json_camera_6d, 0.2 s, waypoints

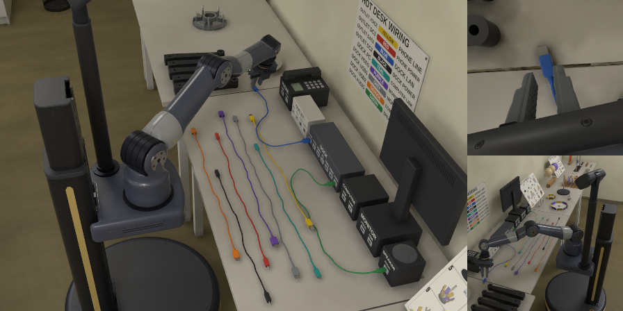R 93 -294 2253, -18 49 85, 89 -29 35, 21. Base. Camera 1280, 2 -76 -65
{"arm": {"position": [0.093, -0.294, 2.253], "rotation": [-0.418, -0.821, 0.388, 0.891, -0.286, 0.353], "gripper": 0.021}, "base": [0.000, 0.000, 0.000]}

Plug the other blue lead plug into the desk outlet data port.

{"arm": {"position": [0.093, -0.287, 2.267], "rotation": [-0.419, -0.820, 0.389, 0.891, -0.289, 0.352], "gripper": 0.021}, "base": [0.000, 0.000, 0.000]}
